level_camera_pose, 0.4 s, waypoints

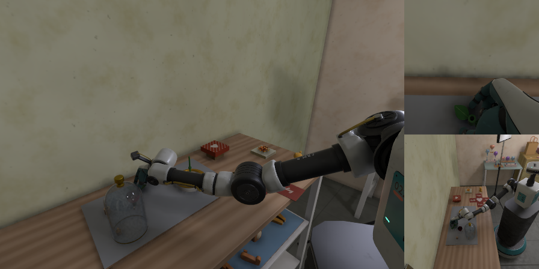R -295 514 685, -51 84 -20, -37 0 93, 22, tips 15 21 124, 15 72 126, 7 43 74, -10 40 66, -21 39 59. Base. Camera 540, -1 38 92, 100 3 0
R426629421449584480463500593022t500500500i500500500m500500500r500500500l500500500 B500500500

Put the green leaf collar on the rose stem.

R428629423449584480463500593020t500502500i499499500
